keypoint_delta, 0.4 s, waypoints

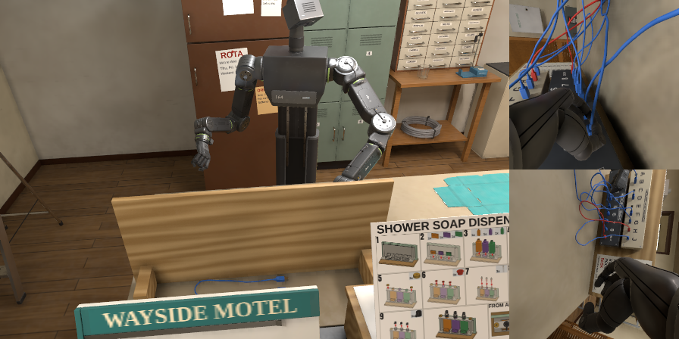R -280 867 1359, -57 68 -46, 63 0 -78, 16, tips 14 19 91, 14 60 91, 5 37 62, -8 34 55, -18 33 50. L 204 951 1021, 1 70 -71, 100 3 4, 0, tips 17 -32 89, 16 -44 90, 5 -36 54, -8 -33 49, -18 -33 45. Base. Camera 1019, -2 54 84, 100 4 0

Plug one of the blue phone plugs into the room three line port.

R500501498500499501500499501t500500500i499501500m500500499r500500500l500500500 L500497502505500501496500500t498506502i499492502m500499502r500499501l500501504 B500500500
